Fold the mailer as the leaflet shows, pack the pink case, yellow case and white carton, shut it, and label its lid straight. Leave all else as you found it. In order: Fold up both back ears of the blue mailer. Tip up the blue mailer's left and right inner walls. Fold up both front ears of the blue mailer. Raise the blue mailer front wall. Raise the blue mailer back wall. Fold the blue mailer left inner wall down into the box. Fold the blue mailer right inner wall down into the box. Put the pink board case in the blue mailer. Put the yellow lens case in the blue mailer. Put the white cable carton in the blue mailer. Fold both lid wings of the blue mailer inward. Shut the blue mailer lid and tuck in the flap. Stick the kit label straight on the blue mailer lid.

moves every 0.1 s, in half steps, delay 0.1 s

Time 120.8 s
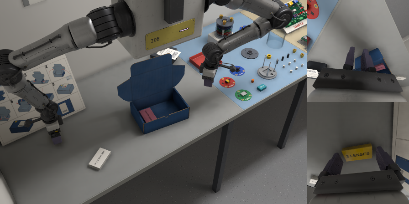C544 R380826533500600500460500592089e368704507 L559794585500600500466500406020e630717612

hold
hold
hold
R500500500498500501497
hold
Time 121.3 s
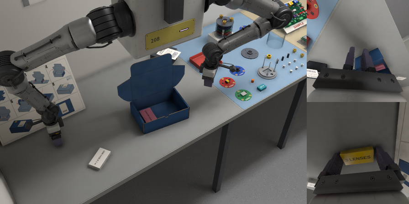C544 R380828533500600500460500592089e368704508 L559794585500600500466500406020e630717612

R500500500500500500500
R500500500500500500497
hold
R500500500500500500497
hold
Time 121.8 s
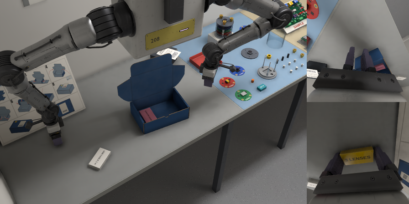C544 R380828533500600500460500592080e368704508 L559794585500600500466500406020e630717612

R502500499500500500497
R500500500
R500500500500500500497
hold
R500500500500500500497
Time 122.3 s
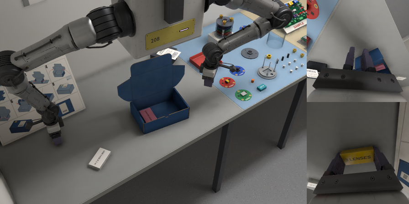C544 R380828533500600500460500592074e368704508 L559794585500600500466500406020e630717612

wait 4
R500472500
R506444500
R531430496
R564436494
R600446492
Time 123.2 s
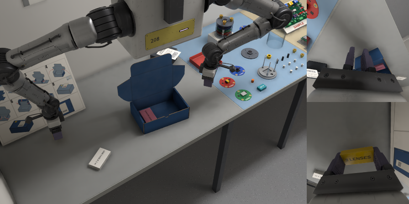C544 R387815532500600500461500592074e366696501 L559794585500600500466500406020e630717612

R623454490500498500500
R634456490
R634458492
R637462499
R637470508
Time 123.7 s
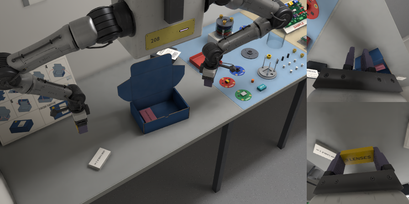C544 R420804530499600500460500592074e369702499 L559794585500600500466500406020e630717612

R637478525501498497500
R634488539e542600567
R630496552e558608580
R629502559e572610590
R628504561e584604592
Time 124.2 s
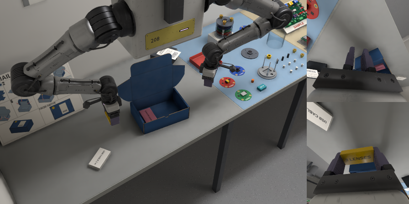C544 R454801541500600500459500591074e380727518 L559794585500600500466500406020e630717612

R628504561
R628502561
R627504559
R622502559500498500500
R612502554
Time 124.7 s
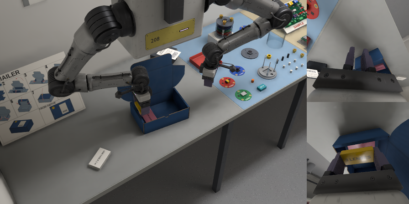C544 R486802557500600500458500591074e407748540 L559794585500600500466500406020e630717612

R588502543
R561502529
R531500513
hold
hold
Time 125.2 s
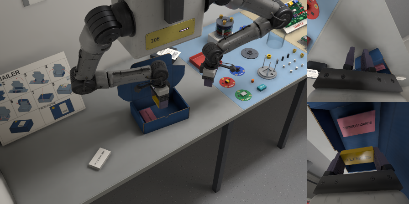C544 R500802564500600500458500591074e420753547 L559794585500600500466500406020e630717612

R498500501
hold
hold
R496522506
R494546511
R495568509
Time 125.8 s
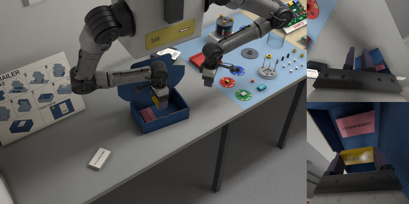C544 R500807565500600500458500591074e420753547 L559794585500600500466500406020e630717612

R499576503
R500576500
R500570500
R500554500
R500536500
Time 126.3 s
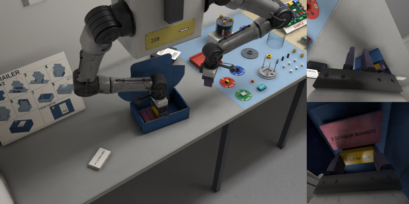C544 R499825565500600500458500591074e424755545 L559794585500600500466500406020e630717612

R500516500
hold
hold
R500500500501500502513
R500502500
R500500500
